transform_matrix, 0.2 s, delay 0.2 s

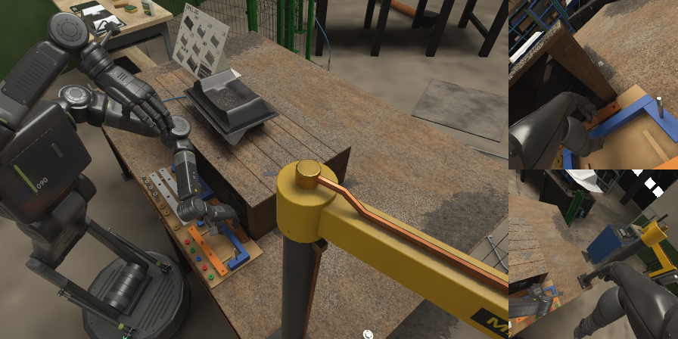R 431 71 639, 0 0 -100, 100 0 0, 96, tips 15 -12 123, 21 106 124, 4 106 125, -13 107 122, -28 104 102. L 512 186 59, 0 0 -100, -57 -82 0, 37, tips 15 -21 124, 24 -73 125, 7 -73 125, -10 -40 66, -21 -39 60. Base. Camera 885 -399 1090, -27 63 -73, 94 33 -5
right matrix: -0.001 1.000 -0.004 0.431 1.000 0.001 -0.004 0.071 -0.004 -0.004 -1.000 0.639; gripper: 0.096; thumb: 0.015 -0.012 0.123; index: 0.021 0.106 0.124; middle: 0.004 0.106 0.125; ring: -0.013 0.107 0.122; little: -0.028 0.104 0.102
left matrix: 0.822 -0.569 0.000 0.512 -0.569 -0.822 0.001 0.186 -0.001 -0.001 -1.000 0.059; gripper: 0.037; thumb: 0.015 -0.021 0.124; index: 0.024 -0.073 0.125; middle: 0.007 -0.073 0.125; ring: -0.010 -0.040 0.066; little: -0.021 -0.039 0.060
base: 0.000 0.000 0.000

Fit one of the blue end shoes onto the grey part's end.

right matrix: 0.000 1.000 -0.005 0.431 1.000 0.000 -0.004 0.071 -0.004 -0.005 -1.000 0.638
left matrix: 0.828 -0.561 -0.003 0.513 -0.561 -0.828 0.001 0.188 -0.003 0.001 -1.000 0.047; thumb: 0.015 -0.020 0.124; little: -0.021 -0.039 0.059
